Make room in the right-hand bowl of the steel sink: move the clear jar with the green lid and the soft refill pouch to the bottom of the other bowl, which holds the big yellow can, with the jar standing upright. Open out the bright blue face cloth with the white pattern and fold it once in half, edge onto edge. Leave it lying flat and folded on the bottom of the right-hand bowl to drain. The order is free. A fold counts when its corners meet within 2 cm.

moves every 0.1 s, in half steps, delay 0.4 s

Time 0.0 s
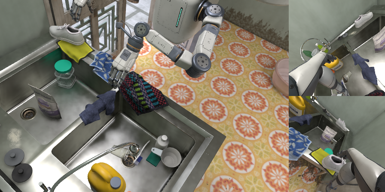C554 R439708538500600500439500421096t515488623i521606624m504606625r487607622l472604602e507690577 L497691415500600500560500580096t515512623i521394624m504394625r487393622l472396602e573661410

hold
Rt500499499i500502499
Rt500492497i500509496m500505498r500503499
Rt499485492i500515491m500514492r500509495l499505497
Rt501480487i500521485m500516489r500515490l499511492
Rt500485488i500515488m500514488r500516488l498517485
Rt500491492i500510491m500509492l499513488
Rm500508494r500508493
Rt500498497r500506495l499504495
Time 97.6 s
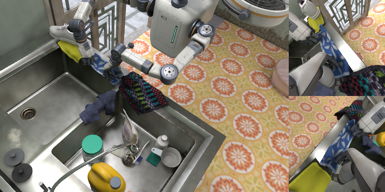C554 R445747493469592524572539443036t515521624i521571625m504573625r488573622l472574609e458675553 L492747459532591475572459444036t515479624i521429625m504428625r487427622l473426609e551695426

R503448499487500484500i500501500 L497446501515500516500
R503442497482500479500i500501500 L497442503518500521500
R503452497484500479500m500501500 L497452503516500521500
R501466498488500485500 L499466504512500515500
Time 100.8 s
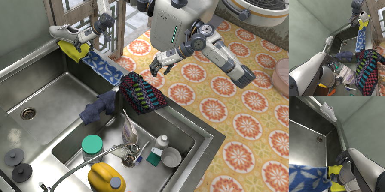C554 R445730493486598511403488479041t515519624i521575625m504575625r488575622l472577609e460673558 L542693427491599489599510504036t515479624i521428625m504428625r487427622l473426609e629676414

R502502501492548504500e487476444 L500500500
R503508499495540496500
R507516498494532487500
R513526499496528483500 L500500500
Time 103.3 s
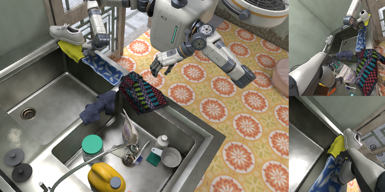C554 R451744492505600507422500562041t515519624i521575625m504575625r488575622l472577609e454677535 L542693427492599489600509504036t515479624i521428625m504428625r487427622l473426609e628676414

R500512500
R500512500
R500512500
R500512500
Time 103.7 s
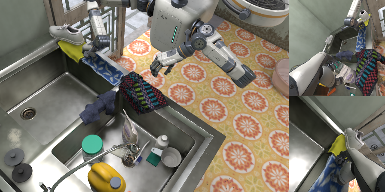C554 R452747492505600507421500561041t515519624i521575625m504575625r488575622l472577609e454678534 L542693427492599489600509504036t515479624i521428625m504428625r487427622l473426609e629676414

R500512500
R502498501
R501496503
hold
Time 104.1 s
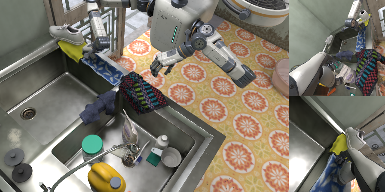C554 R451749491505600507421499561041t515519624i521575625m504575625r488575621l472577609e454679533 L542693427492599489600509504036t515479624i521428625m504428625r487427622l473426609e629676414

hold
hold
Rr499501501
R500502500
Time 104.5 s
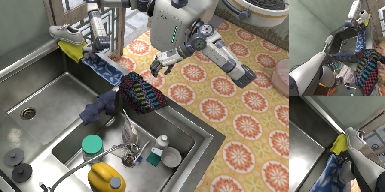C554 R451748491505600507421500561041t515519624i521575625m504575625r488575621l472577609e454679534 L542693427492599489600509504036t515479624i521428625m504428625r487427622l473426609e629676414

R498504499501502498500
R499506497503502497500
R499506497504500495500
R499506497
Rr499501500
hold
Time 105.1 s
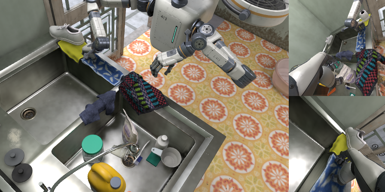C554 R451749491506599508421500562041t515519624i521575625m504575625r487575622l472577609e454679533 L542693427492599489600509504036t515479624i521428625m504428625r487427622l473426609e629676414

hold
R500504500502500501500t500505500i500496500m500495500r500495500l500494500
R503506499504500506500
R503506499505500508500i500496500m500495500r501494500l500494500
Rt501504500i500496500m500495500r500495500l500494500
Rt501504500i500496500m500495500r500495500l500494500
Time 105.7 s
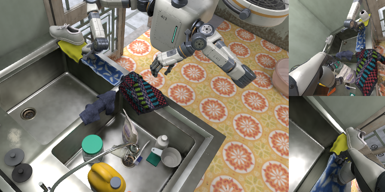C554 R451749491507599510421500562041t515519624i521575625m504574625r487575622l472577609e454679532 L542693427492599489600509504036t515479624i521428625m504428625r487427622l473426609e629676414

Rt501504500i500496500m500495500r500495500l501495500
Rt501504500i500496500m500495500r500495500l501495500
Rt501504500i500496500m500495500r500495500l500495500
Rt501505500i500496500m500495500r500495500l500495500
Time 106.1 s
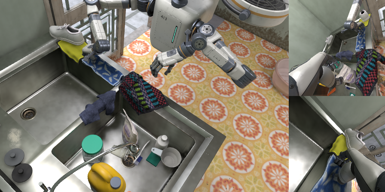C554 R451749491503599513421495562030t514523624i521569625m504568625r487568622l472568609e454680530 L542693427492599489600509504036t515479624i521428625m504428625r487427622l473426609e629676414

Rt501505500i500496500m500494500r500495500l500495500
Rt501505500i500496500m500494500r500495500l500495500
Rt501505500i500496500m500494499r500495500l500495500
Rt501505500i500496500m500494499r500495500l500495500
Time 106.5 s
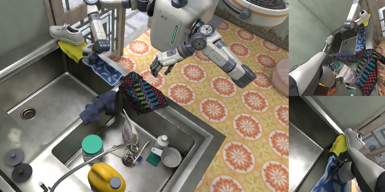C554 R451749491504599513421495562021t514527624i521564625m504562626r488562622l472562609e454680530 L542693427492599489600509504036t515479624i521428625m504428625r487427622l473426609e629676414

Rt501506500i500496500m500494499r500495500l500495500
Rt501507499i500496500m500494499r500495500l500495500
Rt501502499i500495500m500494499r500495500l500496500
Ri500495500m500498499r500496500
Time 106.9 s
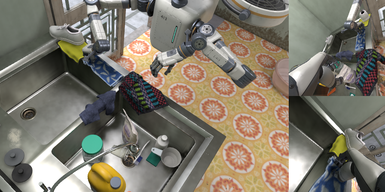C554 R451749491503599513421495562011t514531625i521559625m504556626r488555622l472556609e454680530 L542693427492599489600509504036t515479624i521428625m504428625r487427622l473426609e629676414

Ri500494500
Ri500494499
Ri500493498
Rt502515496i499492497m500495498
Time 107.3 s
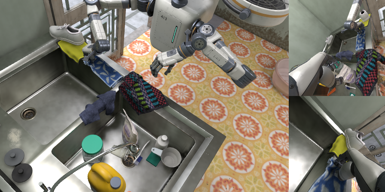C554 R451749491503599513421495562008t514531625i521555626m504553626r488549622l472550609e454680530 L542693427492599489600509504036t515479624i521428625m504428625r487427622l473426609e629676414

Rt503527491i499487494m500492496
Rt505536485i498482491m501490495
Ri498481491
Rm501490495
Rm500489495
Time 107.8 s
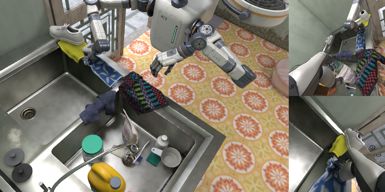C554 R451749491503599513421495562006t514531625i521552626m504552626r488547622l472549609e454680530 L542693427492599489600509504036t515479624i521428625m504428625r487427622l473426609e629676414

Rt504534485i498480491
hold
Ri498479491m501488495
R500500500t505534484
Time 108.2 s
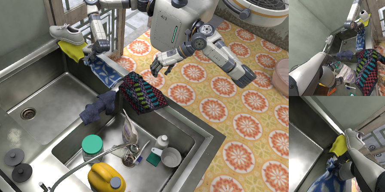C554 R451749491503599513421495562003t514534624i521552626m504552626r488547622l472549609e454680530 L542693427492599489600509504036t515479624i521428625m504428625r487427622l473426609e629676414

R500498500498500499500t505535484i498479490m502488494
R502496501496500499500t505536484i498479490
R504486501494500498500m503489494
R504472500491498497500i497479490
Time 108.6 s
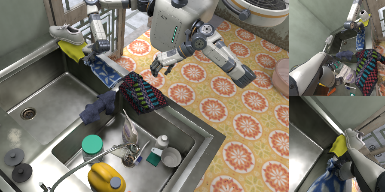C554 R451749491503599513421495562002t514534625i521551626m502551626r488547622l472549609e454679530 L542693427492599489600509504036t515479624i521428625m504428625r487427622l473426609e629676414

R503460497487498495500
R505454493485498494500i498478490
R511448489481498495500
R515442482479498494500
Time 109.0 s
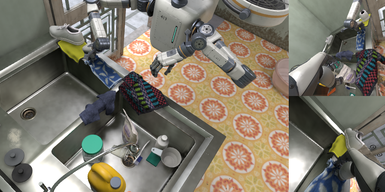C554 R452745491505600508421499561002t514534625i521552626m501550626r488547622l472549609e454678533 L542693427492599489600509504036t515479624i521428625m504428625r487427622l473426609e629676414

R520438475478496492500m504489494
R523434472476496491500t505537483
R524434470473498492500m501488494
R520434469475498493500
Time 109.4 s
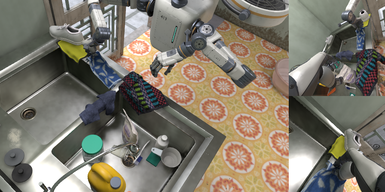C554 R454734488509599494420510559002t514534625i521551626m501550626r488547622l472549609e454674540 L542693427492599489600509504036t515479624i521428625m504428625r487427622l473426609e629676414

R518434464477498494500
R515434459479498492500e499476491
R513436454483500494500e496474475
R510436450484500496500e495478466
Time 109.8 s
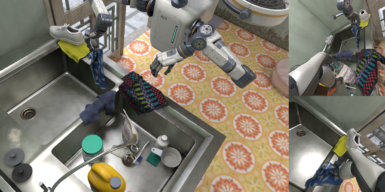C554 R459719481515596476420526554002t515533625i521551626m505550626r488547622l472549609e454670543 L542693427492599489600509504036t515479624i521428625m504428625r487427622l473426609e629676414

R506440449484500496500e498476465
R504446448487500495500e498478465
R497454445491502497500e498480459
R487468442494502498500e502474456
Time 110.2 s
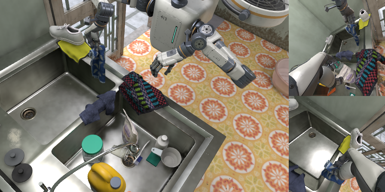C554 R462705471519591464421536549002t515533625i521550626m505550626r488547622l472549609e454665538 L542693427492599489600509504036t515479624i521428625m504428625r487427622l473426609e629675414

R478482438497500497500e503480452
R472490438501500498500e504488448
R471496440503500499500e506488449
R471496440501500498500e508490450
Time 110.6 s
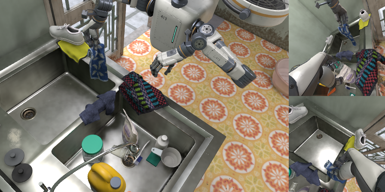C554 R461695458521588457422541547002t515533625i521550626m505550626r488547622l472549609e454660529 L542693427492599489600509504036t515479624i521428625m504428625r487427622l473426609e629676414

R477496453501502498500e508496456
R484498468
R492498482
hold
